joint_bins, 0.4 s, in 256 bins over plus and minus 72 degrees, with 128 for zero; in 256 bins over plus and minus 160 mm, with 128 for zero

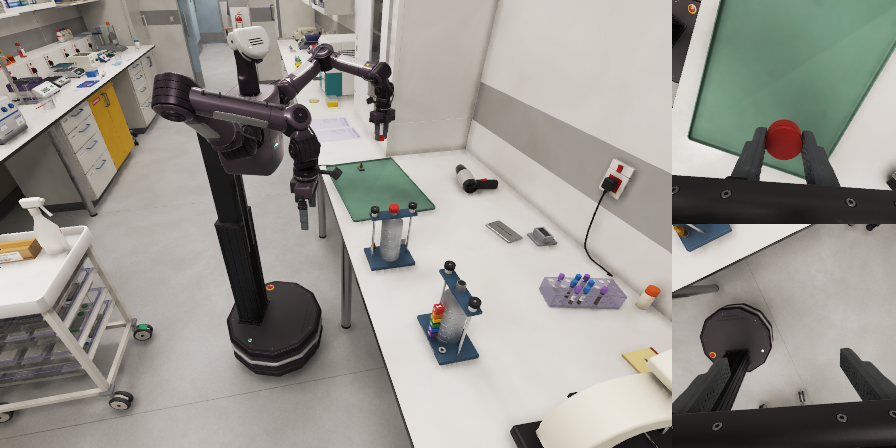R joints 15 133 -9 131 -66 37 129, 323 -374 316, 0 0 -100, 0 -100 0, 110. L joints 130 45 -131 89 -80 27 -104, 523 324 283, 0 -1 -100, 77 63 0, 34. Torso joints 861. Base. Camera 517 -1206 901, -11 80 -59, 99 13 -1

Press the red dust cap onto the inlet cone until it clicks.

129 128 128 129 128 128 129 255 129 129 128 129 128 128 128 0 128 167 65 114
